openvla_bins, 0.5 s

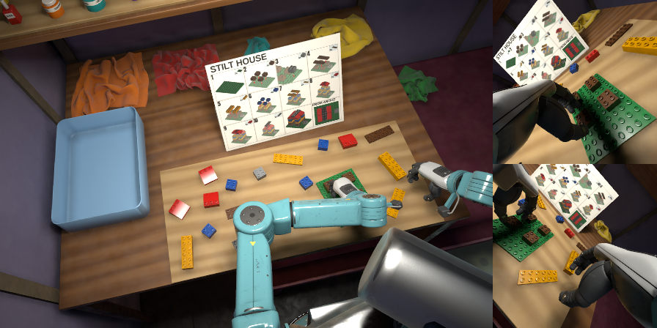R 493 67 1026, 7 46 89, -37 -81 45, 47, tips 15 15 124, 24 78 125, 6 78 125. L 282 108 1075, 6 46 89, 38 81 -45, 36, tips 14 -21 124, 23 -72 125, 5 -72 125. Base. Camera 1851, -7 -46 -89

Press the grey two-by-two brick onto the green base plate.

31 114 148 128 124 123 127 128 128 128 128 128 128 128 128 128 45 145 97 130 145 160 125 129 128 128 128 127 128 128 127 128 128 128 128
